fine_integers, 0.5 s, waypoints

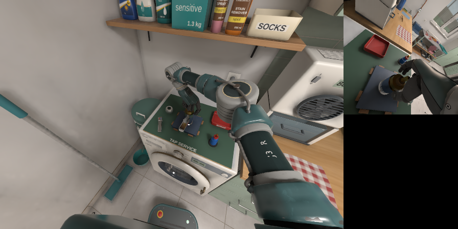R 598 5 137, -1 0 -100, -45 -89 0, 59, tips 15 10 124, 23 84 126, 6 84 125, -10 40 66, -21 39 60. Base. Head 12 48. Camera 132 15 601, 65 13 -75, 20 -98 0
59822,531,13659,-30547,7245,89,5946,1526,980,12441,2340,8439,12567,609,8414,12502,-985,4029,6623,-2140,3928,5953,0,0,0,2020,8409

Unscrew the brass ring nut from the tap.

59778,569,13341,-30555,7232,67,4594,1526,1880,12441,2340,7639,12567,609,7614,12502,-987,4032,6684,-2111,3912,6032,-3,-18,2,2016,8407
